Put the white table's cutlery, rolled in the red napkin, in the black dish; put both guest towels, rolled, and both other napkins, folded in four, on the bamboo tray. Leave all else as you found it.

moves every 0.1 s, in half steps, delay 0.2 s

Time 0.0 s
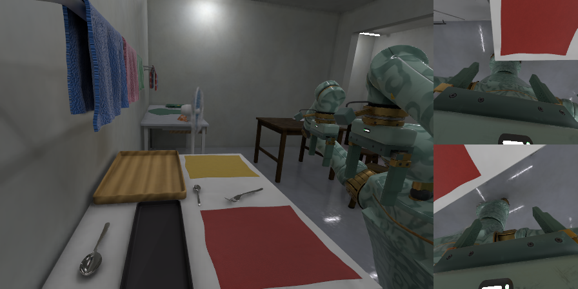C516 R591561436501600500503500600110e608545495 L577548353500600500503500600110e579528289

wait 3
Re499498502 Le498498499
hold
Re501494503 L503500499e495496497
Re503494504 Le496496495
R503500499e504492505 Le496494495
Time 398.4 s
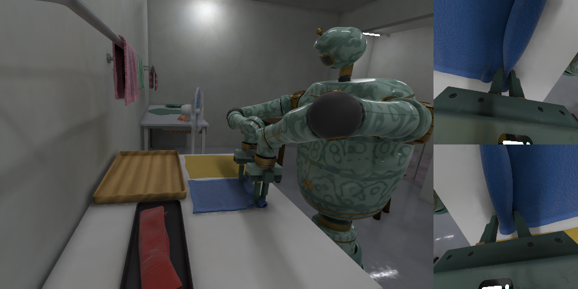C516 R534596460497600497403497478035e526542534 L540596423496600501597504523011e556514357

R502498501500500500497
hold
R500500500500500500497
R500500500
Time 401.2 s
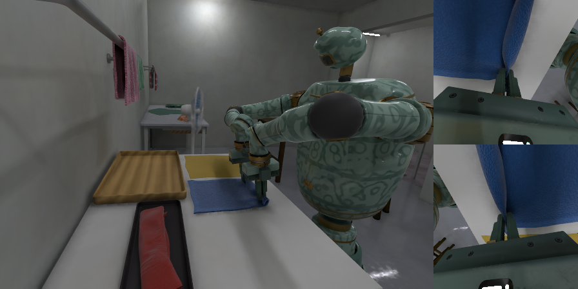C516 R534593460520598503404520478007e524539532 L542593424519598506596480522005e556515357

R494496499505500473500 L492494498505500473500
R494498499505500473500 L492498498505500473508
R492502498507500474500 L492502498505500473500
R492506498506500476500 L490506497504500475500
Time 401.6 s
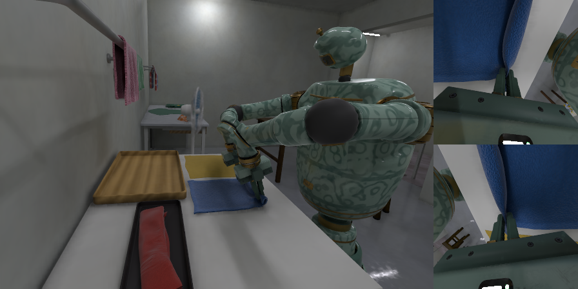C516 R532592460539592507411540479007e523538528 L540592423538592511590461520006e555518359

R492506498503500481500 L490508497504500480500
R496506500503500486497 L494506499503500486500
hold
R500500500501500498500 L500500500
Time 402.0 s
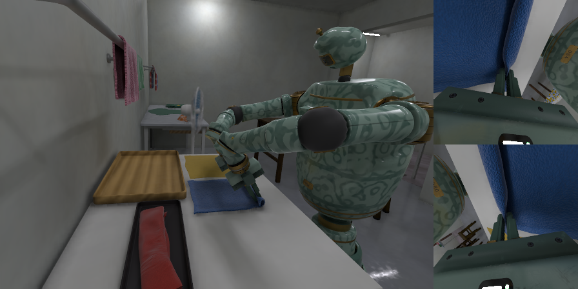C516 R530594460553584510418554481005e522538523 L538593423552584514582446518006e553522362

L500498500500500500500
hold
R500500500500500500508
hold
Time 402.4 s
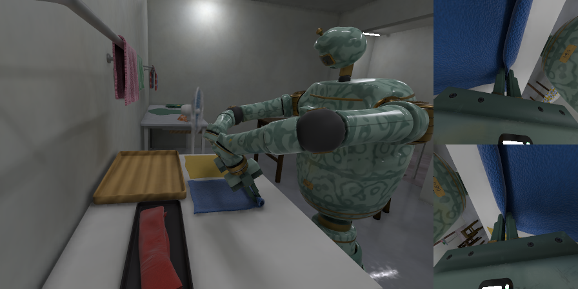C516 R530594459553584511418554481005e522538523 L538593423552584514582446518006e553522363

hold
R502498501499500497500 L498498499499500497500
R500496500501500494500 L496496498501500494500
R498496499502500492500 L494494499502500492500
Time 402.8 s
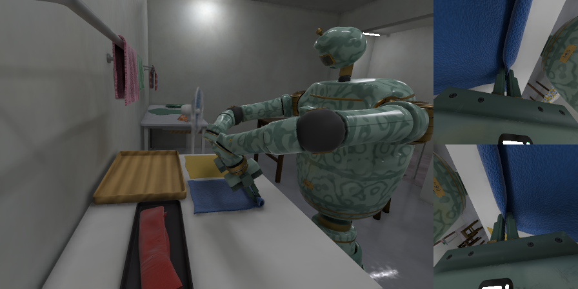C516 R530594459554584510419555481006e522539523 L538593423553584514582445519006e553523363

R498496499502500492500 L489494499502500492500
R500498500502500492500 L490498497502500492500
R500500500502500492500 L492502498502500492500
R498502499501500494500 L494504499501500494500e497518510
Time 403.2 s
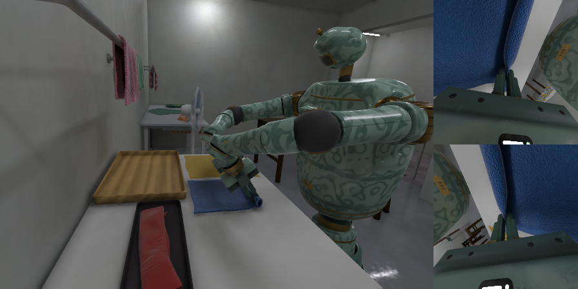C516 R530593459559580512422560482006e522538521 L536592422558580515578440518006e552524365

R497500501500500496500 L494504499500500496500e503520504
hold
hold
R503500499
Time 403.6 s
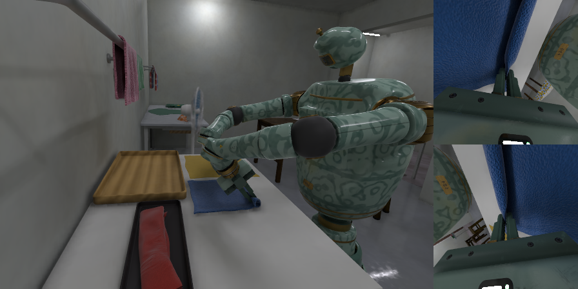C516 R529593459562578512424563482006e522538519 L534593422561578516576437517006e552527367

hold
hold
R502496501 L504496500
R504494502 L511490501
R504490502501500503500 L514486503499500502500
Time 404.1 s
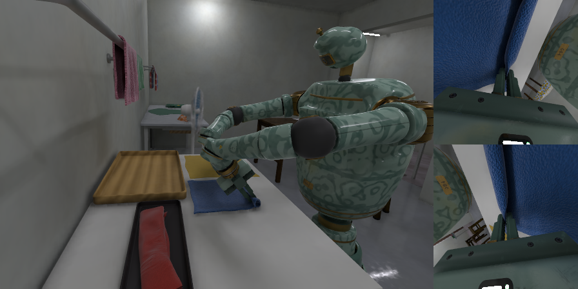C516 R529593459562578512424563482006e522538519 L535593422561578515576437517006e552527367

R506488501500500504500 L516482504500500504500
R506488501 L516480504
R506488501 L512480502
R504486500 L506480501
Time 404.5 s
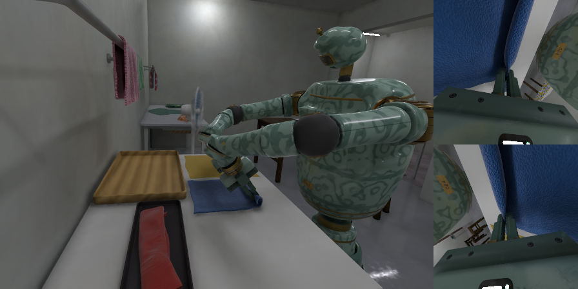C516 R530591460560579512423561482006e522537521 L537590423559579515577439517006e553524364

R502488501 L502484501
R500492500501500498500 L498492499499500497500
R498500499 L494500499
R496508500501500498500 L490510497501500498500
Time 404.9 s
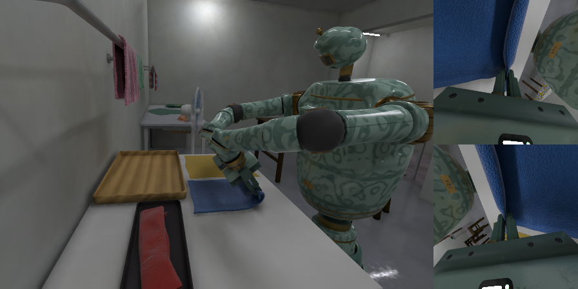C516 R531589460560579512423561482006e521535521 L538586423559579515577439517006e553522363

R496512500499500497500 L490518497501500498500
R496514498 L490522497
R496514498 L492522498
R498512499 L496518500500500500500
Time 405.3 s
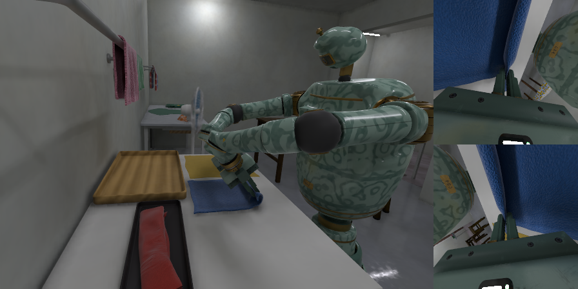C516 R529591459562578512424563482006e522537520 L536589422561578515576437517006e552525365

R500508500 L498514499
L500508500
R502500501
hold
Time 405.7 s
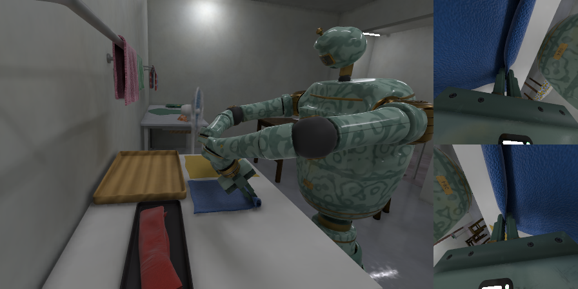C516 R529593459562578512424563482006e522538519 L535593422561578515576437517006e552527366

R500500500501500498500
hold
hold
R502498501500500500514 L500498500500500500514
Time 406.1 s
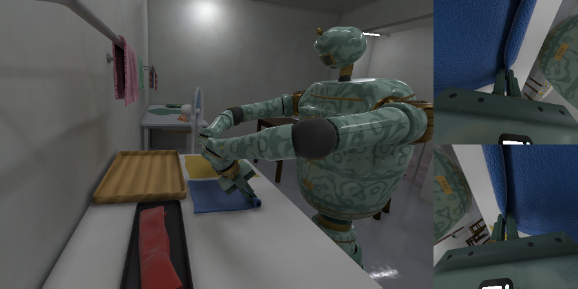C516 R529594459562577512425563483006e522538519 L535593422561578515576437517006e552527366

hold
hold
hold
hold
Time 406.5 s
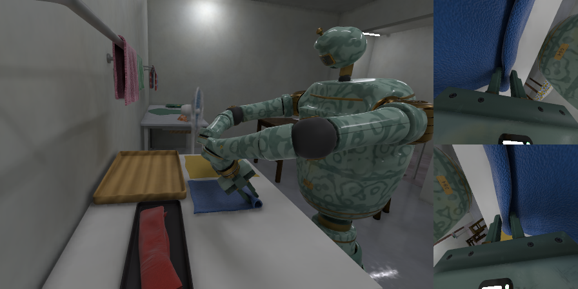C516 R529593459562577512425563483020e522538519 L535593422561578515576437517020e552527367

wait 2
R490490497499500506500 L492488498500500504500
R480478496499500511500e497490501 L481478497498500508500
R478472495498500512500 L476474494496500511500
R480476496497500510500 L478476495497500510500
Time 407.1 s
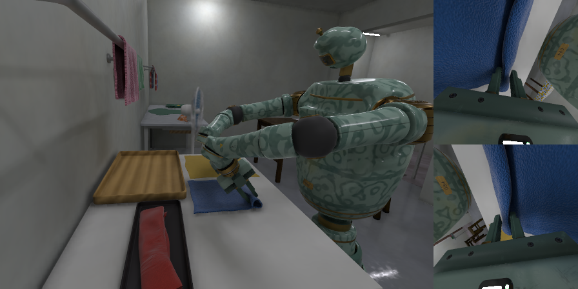C516 R527591459559580512422560482020e522537519 L533591422558580515578440518020e552525366

R486484497499500506500 L486484497499500506500
hold
hold
hold
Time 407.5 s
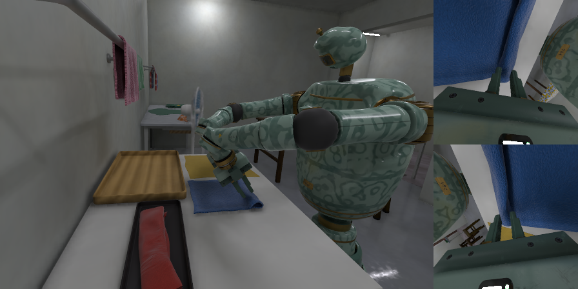C516 R524588458555583511419556482020e521535519 L530588421554583514581444518020e551522366

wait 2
R504500500498500508540 L504500502498500508540
R507502499496500516540 L507502504496500516540
R511502497494500524534 L511500506496500525540
R514504496494500531500 L511502506494500531500
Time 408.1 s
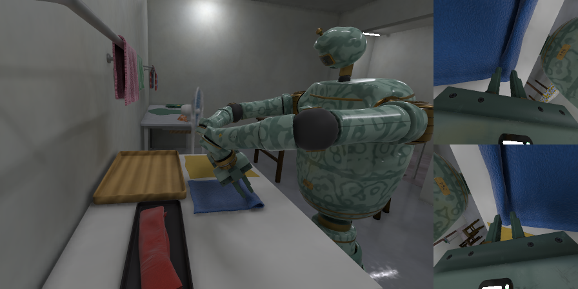C516 R524588458552585510417553481044e521535521 L530588421551585513583447519037e552522364

R514504496492500535500 L511504508492500535500
R512504495492500535500 L511504508492500535500e511476481
R513506498493500533500 L511506506493500533500
R513510498493500530500 L510510503494500528500
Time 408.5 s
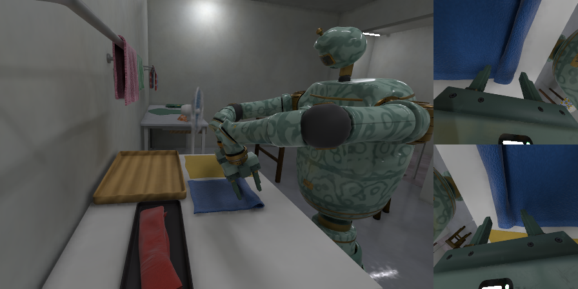C516 R527589457530595505407531479062e522536526 L532589423530595508593469521062e555517359

R510516499495500522500 L508514502495500522500
R504516500497500514500 L505516503496500516500
R504516502498500508500 L504516502498500508500
R502514501 L502514501501500503500
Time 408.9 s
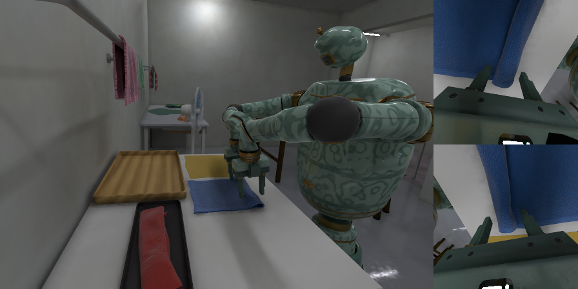C516 R529592457511599501403511478062e523538529 L534591423510599504597489522062e556516358

hold
hold
R502500501
hold
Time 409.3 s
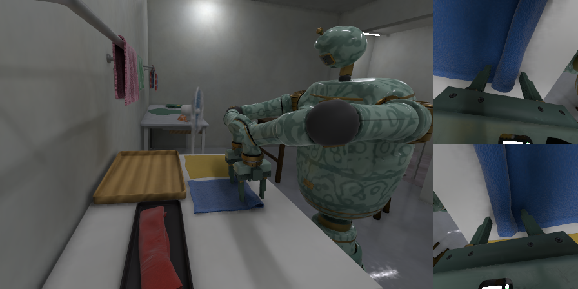C516 R529594457509600500403509478062e524539529 L534594424508600504597491523062e556517357

hold
R498498499 L498500499
R494498499 L495500497
R488498498 L489498496
R484498496 L484498496
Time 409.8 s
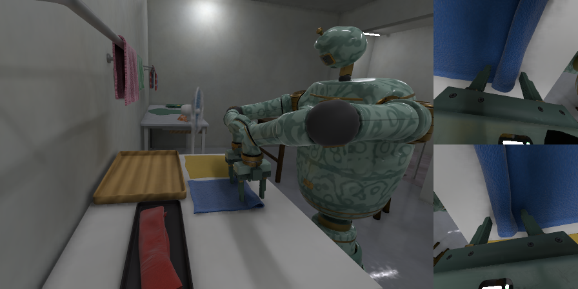C516 R528594457509600500403509478062e524539529 L533594423508600504597491523062e556518357

R484498496 L483500498
R483498498 L484500496
R483498498 L486498497
R484498496 L484498496
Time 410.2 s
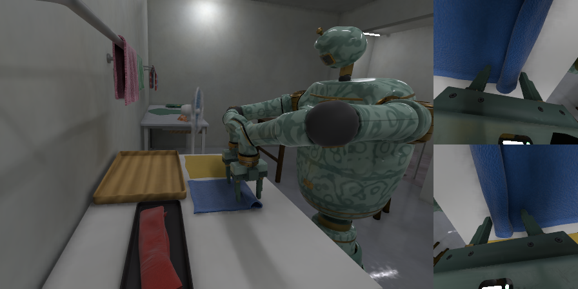C516 R525594456509600500403509478062e524539529 L530594423508600504597491522062e555518358

R484498496 L484498496
R484498496 L486498497
R488500498 L488498498
R492500498 L491500500
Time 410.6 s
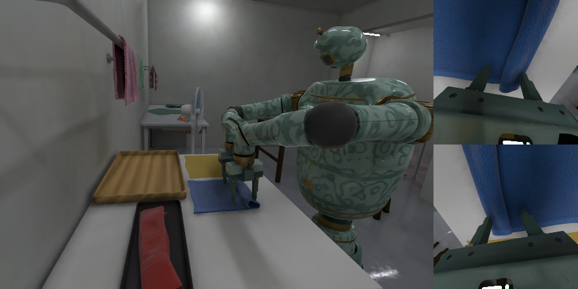C516 R521594455509600500403509478062e523539527 L526593422508600504597491523062e555518358

L496500500
R500498500
hold
hold
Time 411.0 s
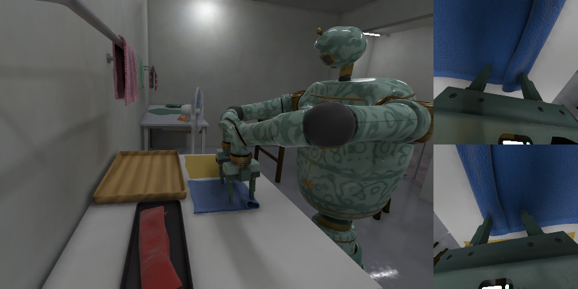C516 R519594455509600500403509478062e523539527 L525594421508600504597491522062e555519359

R497500501 L498498499
R494500499 L494498499
R489500496 L489498499
R486498497 L486500497
R483498498 L486500497
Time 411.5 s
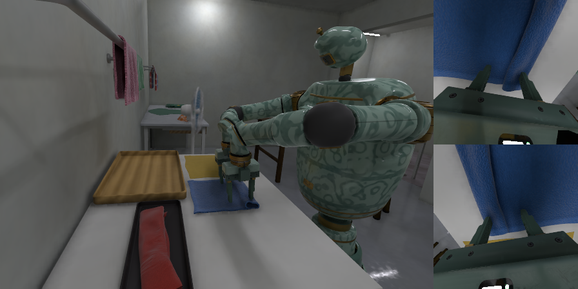C516 R518594454509600500403509478062e523539526 L523593421508600504597491523062e555519359

R484500496 L486500497
R484500496 L486498497
R484498496e499508493 L484498496
R484498496 L484500496
